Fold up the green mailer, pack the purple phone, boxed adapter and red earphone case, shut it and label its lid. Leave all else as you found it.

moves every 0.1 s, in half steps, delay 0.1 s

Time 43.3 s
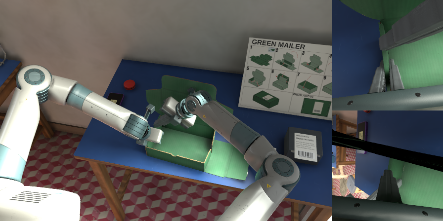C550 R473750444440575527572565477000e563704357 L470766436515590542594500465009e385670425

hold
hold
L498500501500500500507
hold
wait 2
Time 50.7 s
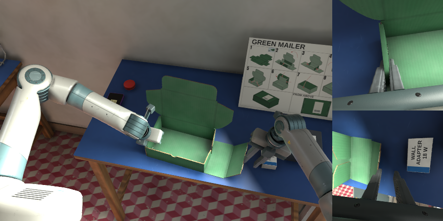C550 R558758402465593512587537467032e593695309 L470766436515590541594500465009e385670425

R408420534509500518500e493484530
R401436535504500507507
R400458533
R403476534501500502503
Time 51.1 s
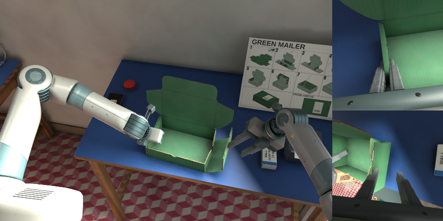C550 R542744408451585519580553470047e591693314 L470767436515590541594500466009e385670425

R412496530
R420510528500500500510
R435526523501500502500
R450538516502500504508
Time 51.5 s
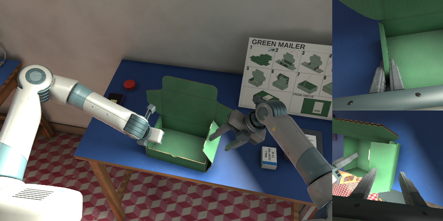C550 R528743414450585519579553470060e589694321 L471767436515590541594500465009e385670425

R461546512504500509500e494526514
R469550509503500512492 Le502498499
R475546508498500496500
R482540504489500474492 L499496498500500500531
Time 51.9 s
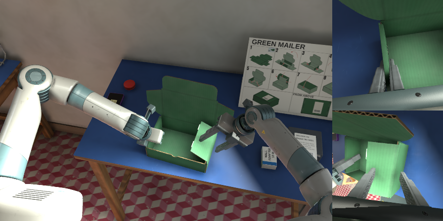C550 R522750416446582520576558471061e588697323 L471767436515590541594500465009e385670425

R489534501484500454500 L502494495
R495530498480500445490 L503486492497500499517
R503528496481500447500 L501452493490500503500
R507530496482500455491 L498416496483500506504
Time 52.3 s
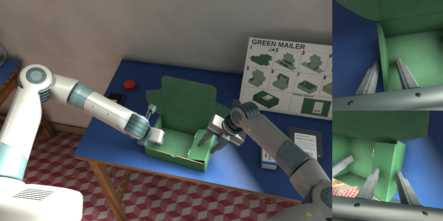C550 R520756416466593513587536467044e582691334 L471765435515590541594500465043e386668425

R511528495489500470500 L496388500476500510500
R511526495497500479500 L496380500471500510503
R509534496512502465500 L503386496469502504500e480454487
R507538496529504446497 L517402494466504494500e479476494
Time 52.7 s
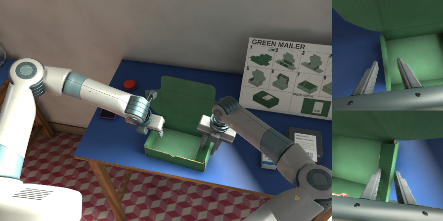C550 R522760416483598508592518466035e579689340 L471748435510595528594500465050e382659422

R503530496549506440500 L550436489464508473500e472516507
R499514498561504452493 L581470483461512452500
R499502498551502473500 L605496478458512438500
R501500497530500489490 L616502477459512435484
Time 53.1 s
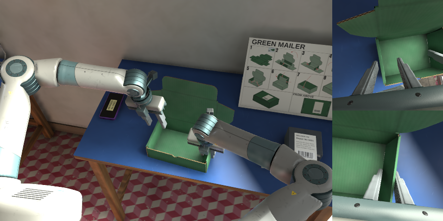C550 R523765416513593533594499465027e579689339 L480738433526596507590478463050e377665424

R505500497512500497490 L620508477468508449500
R507500496502500499490 L621512474478504464480e552576510
R511498495500500500490 L625518470487502478500
R511498495500500500493 L628518466489502483488
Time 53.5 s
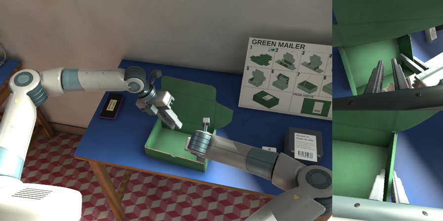C550 R523765415516590541594500465014e580689338 L497740430550586490580450465019e379677427

R509498496500500500494 L628520466490500485500
R503498496500500500495 L623520469489500487495e605550486
L602528472493500490500e590544485
L578532477496500493500e571540485
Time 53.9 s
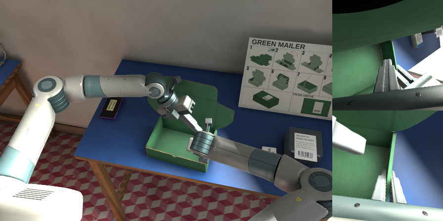C550 R525765415515590541594500465008e581689336 L520744425557580484574441469000e399686425

L546528484e544528490
R497498499 Le520518495
hold
L497498499
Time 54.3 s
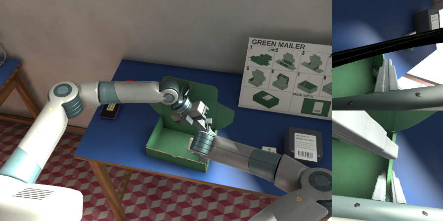C550 R525765415515590541594500465008e581689337 L528748422559579483573439469000e404689424

hold
hold
R497498499500500500507 L497508499
R497500499 L496520500
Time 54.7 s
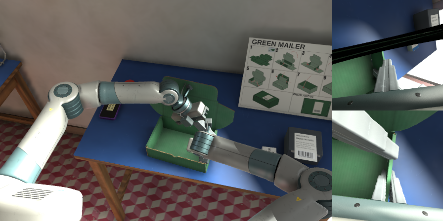C550 R525765415515590541594500465008e581689337 L528748422559579483573439469000e404689424

L494528501
R497502499 L494532501
L492544502
L492552502499500503500
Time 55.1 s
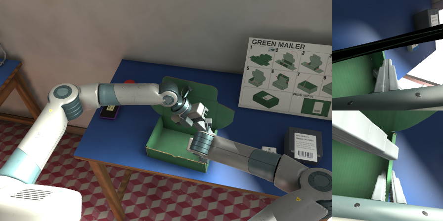C550 R525765415516590541594500465009e581689337 L528749422560578483572437469000e403691424

R497502499500500500507 L489552501
hold
hold
hold
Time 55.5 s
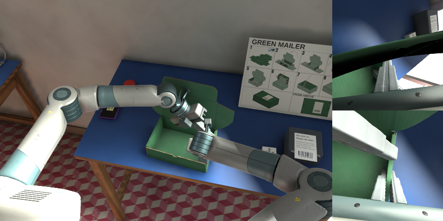C550 R525766415516590541594499465009e581690337 L528750422562576482570435470000e402694424

hold
hold
R497498499501500502510 L493514499e514484497
R497498499501500502521 L491484500504500509510
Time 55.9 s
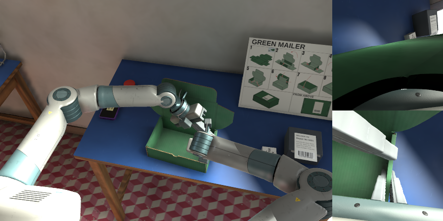C550 R525766415516590541594500465009e581690337 L528750422562576481570435471000e402694424

R497496499 L477460503505500511508
R497492499 L462442505507500510511
R496488495500500500500 L422438514510500511500
R496484495498500501500 L385460521512500514525e419448513
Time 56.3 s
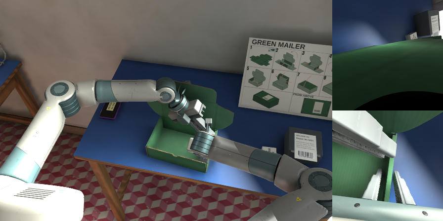C550 R525765415515590541594500465030e581690337 L523744424558580484574440469021e399685425

R497450499488500503500 L361478530512500516500e402452513
R496408502479500508503 L354486534513498518510e397452508
R490378503470500512500 L353490532517498525500e411446501
R476376505469498519487 L355492531521496534503e432432493
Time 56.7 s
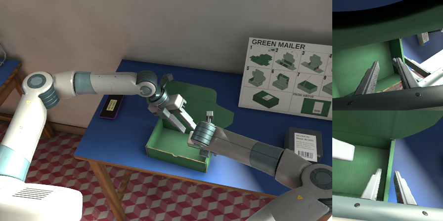C550 R525757415513593535594500465033e581685337 L503741428551585490579449466046e386679426

R441408520480492541500 L354496529532492551500
R407446537496486564484 L358500528540488563500
R382480554506484580500 L378516524545488560500
R373496564512484583492 L407538519543488548495
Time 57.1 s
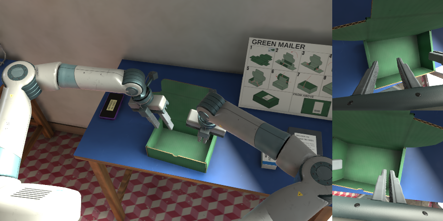C550 R515743419488596525593519469008e579678338 L480741433527596508590478463049e377665424

R371504581509488573500 L443572510539492525500e539482492
R369510591506494562500 L473598504537496507495
R368508589502498541500 L493612499533498495500
R367508579499500525500e425536592 L500610496529500490486
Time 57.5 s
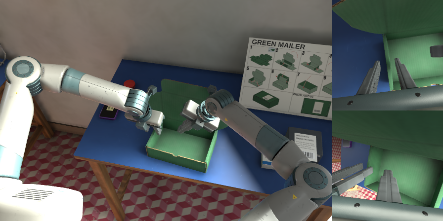C550 R491743433448581526578558476000e575695346 L471755435512594533594500465039e383661423

R381516561e426522585 L504580494521500492500
R403526543500500504500e439518566 L502546495511502495488
R439524525e461516539 L500518496505500497500
R470512511 L499504498502500499487
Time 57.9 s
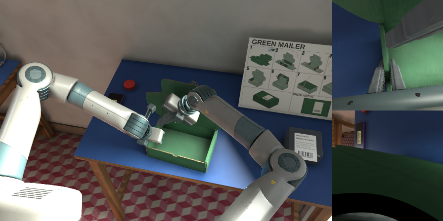C550 R474747442444579525575561475000e564697357 L471766435516590541594500465013e386668425

hold
hold
L497500499
hold
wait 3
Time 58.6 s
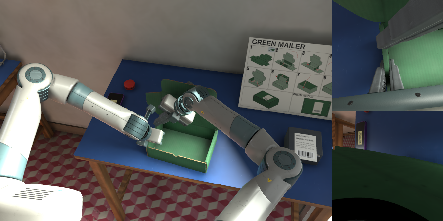C550 R473747443444579526575562475000e564698358 L471766435516590541594500465009e386668425

R499500498
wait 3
R501510497 L499500498500500500507
R503522496 L499502498
R503532496
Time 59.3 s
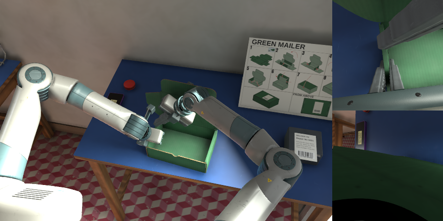C550 R474748442444579526575562475000e564698358 L471766435516590541594500465009e386668425

R503534496 L499504498
R503534496
R504544498 L499506498
R504546498
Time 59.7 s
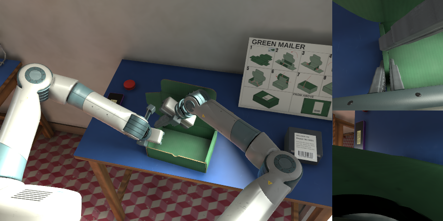C550 R474750442442577527574563476000e564701357 L471766435515590541594500465009e386668425

hold
hold
hold
R503518496 L501502497500500500510
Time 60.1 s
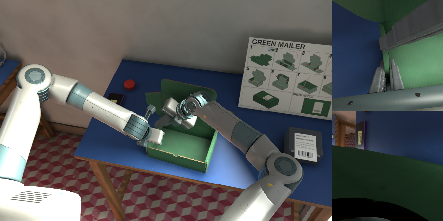C550 R474750442441576527573565477000e565702357 L471766435515590541594500465009e386669425

R503492496 L501502497500500500521
R503464496 L503498496
R507440492498498492510 L503484496498500501500
R538434473502498490500 L499442485490500503500
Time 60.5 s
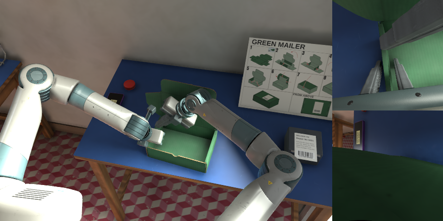C550 R475747442443578525574562475008e564699357 L471766435515590541594500465030e387668424

R579454448502500486510e547456450 L491402478479500508504e482436486
R611476432503500483500e566464425 L484376477471500510500e473426482
R628486428502502481500 L474376479468498511537e464432482
R631490431 L445406498468496511500e442460491
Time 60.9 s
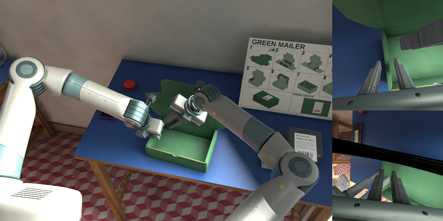C550 R490741433450582527579556476018e574692347 L469749432510595529594500466064e382657422

R631492436500500491500 L416438519471492510540e420486497
R631494440 L387470542473488509538e403508503
R630496443 L376488556477486507519e399522503
R632494446 L381496572478488506500e410528502
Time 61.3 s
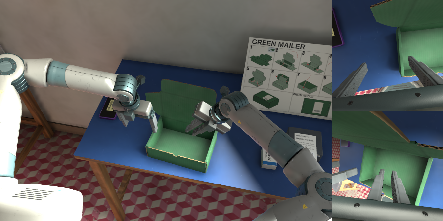C550 R509740425453584527581553476018e582691335 L457742435505599515595500470120e372655421

R630494447497504499519 L391502587485490505500e425532501
R617496447492518497500 L407504606488492503500e448532503
R598500450484536495540 L420506617493494504500e470536506
R577502453475556490528 L426506626495496503500e488532508
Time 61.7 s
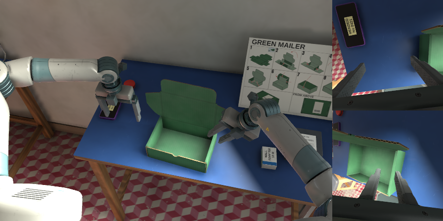C550 R532740415456585528579551468059e590690317 L438742453502600505597499476120e357661421

R563504456468572489534 L429508628495496503500
R557502457465582488500 L431510627495496503500
R553502458465586488528 L434514624496496502500
R557502461464586486500 L442530609496496502500
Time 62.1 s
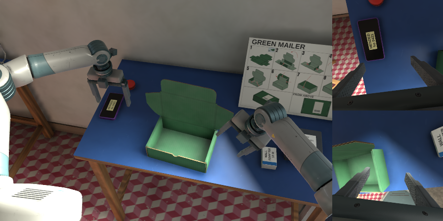C550 R542740408473593527560537429120e592686311 L427744474501600501597499478120e357667423

R561504466464584486505 L455552589
R575506476465580488500 L470586557e530558516
R594506487469574491500 L485608532e525560514
R615506504471568492500 L494588510
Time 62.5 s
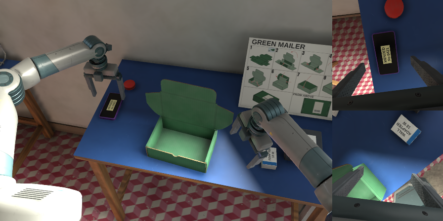C550 R554742404490598516522518404125e591682314 L420756485501600499598499479120e361675425

R627508518475562490500 L499550503
R625516523475558490500e478488555
R612532523478552491500e476498561 L499502498
R580564518485536492500 L499500498500500500500
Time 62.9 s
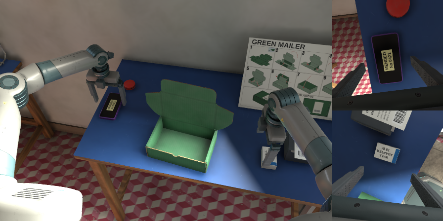C550 R575744407497600503489503401125e588680321 L420762486500600500598500479120e361678426

R548590512493520495500
R522580505
R507546501 L500498496
hold
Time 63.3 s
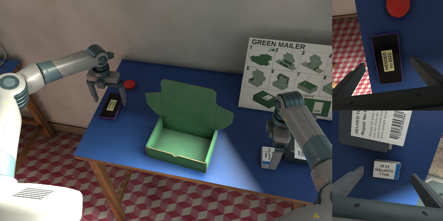C550 R581757409500600500480500402125e587685324 L421762486500600500598500479120e361678426

hold
hold
hold
hold
L499498498
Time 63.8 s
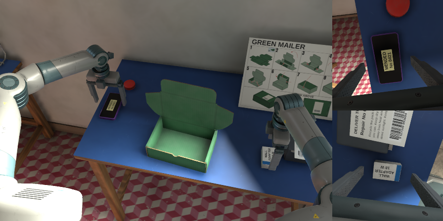C550 R581757409500600500480500402125e587686324 L421762486500600500598500479120e361678426

L499498498
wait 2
R495520498500500500497 L501514497500500500497
R493542499500498500500 L500528496
R493560499500498500497 L500538496
R496560500 L501538497500500500497
